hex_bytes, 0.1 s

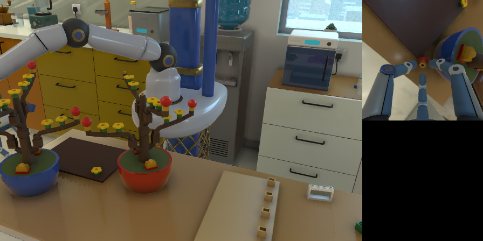R -492 540 906, 48 84 -27, -7 -28 -96, 31, tips 0 -22 146, 21 12 147, -21 12 147. Base. Camera 585, 1 42 91, 100 -1 0

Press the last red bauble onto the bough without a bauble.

803804835800800800D7A80083B7E77CF7E07E18317E27E1800800800
